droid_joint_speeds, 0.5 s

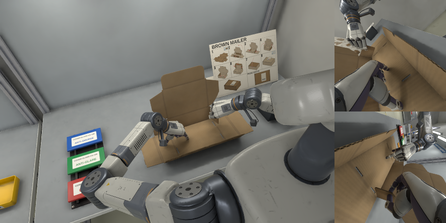R joints 37 45 -52 111 59 -47 -54, 543 -110 63, 60 2 -80, -3 100 0, 0, tips 17 35 106, 20 49 107, 7 46 63, -10 43 56, -22 42 51. L joints 50 43 -66 97 87 -60 -53, 495 110 14, 8 0 -100, 5 100 0, 68, tips 16 10 123, 15 -102 125, 6 -43 75, -10 -40 66, -21 -38 60. Torso joints 670. Base. Camera -62 303 868, 65 -18 -74, -33 -94 -5

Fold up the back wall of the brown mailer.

[-0.28, -0.03, 0.06, 0.17, -0.63, 0.13, 0.31, 1.00, 0.000, 0.000, 0.000, 0.000, 0.000, 0.000, 0.000, 0.000, 0.000, 0.000, 0.000, 0.000, 0.000, 0.000, 0.000, 0.00, 0.00, 0.00, -0.01, 0.00, 0.00, 0.00, 0.46, 0.000, 0.000, 0.000, 0.000, 0.000, 0.000, 0.000, 0.000, 0.000, 0.000, 0.000, 0.000, 0.000, 0.000, 0.000, 0.000, 0.000, 0.000, 0.000]
